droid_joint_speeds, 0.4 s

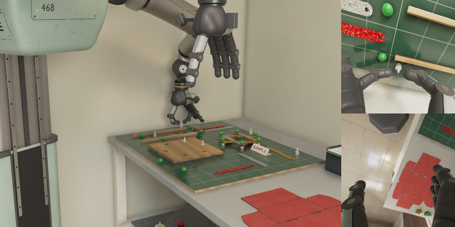R joints 118 -5 -108 88 -70 29 93, 476 97 351, 0 0 -100, 0 100 0, 126, tips 0 -75 145, 23 74 147, 0 74 147, -23 74 147. L joints 46 57 141 72 71 -18 -152, -27 711 29, 0 1 -100, -26 -97 -1, 19, tips 0 19 129, 23 -96 135, 0 -18 131, -23 -100 131. Torso joints 875. Base. Camera 947 -688 487, -58 78 -24, 81 59 0

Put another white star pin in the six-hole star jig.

[0.00, 0.00, 0.00, 0.00, 0.00, 0.00, 0.00, 0.00, 0.000, 0.000, 0.000, 0.000, 0.000, 0.000, 0.000, 0.000, 0.000, 0.000, 0.000, 0.000, -0.12, -0.04, 0.07, -0.09, -0.02, -0.05, 0.06, 0.94, 0.000, -0.013, 0.000, 0.000, -0.008, -0.006, 0.000, 0.015, 0.000, 0.000, 0.000, 0.000, 0.001, 0.000, 0.000, 0.000]
